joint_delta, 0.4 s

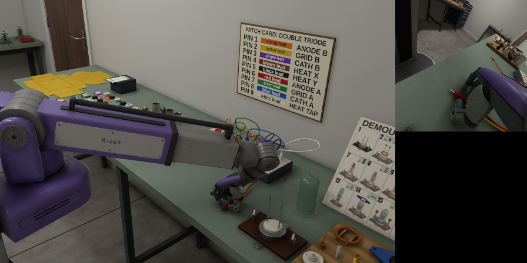R joints 41 76 153 21 -103 -130, 473 -302 3, -12 -6 -99, -3 100 -5, 8, tips 18 29 104, 18 67 105, 7 36 87, -8 31 78, -18 32 70. Torso joints 714. Base. Camera -299 -803 708, 70 56 -43, 63 -78 1

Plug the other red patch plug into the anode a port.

R500492502498508497498t500502499i500498500m500500500r500500499l500500500 B500500500
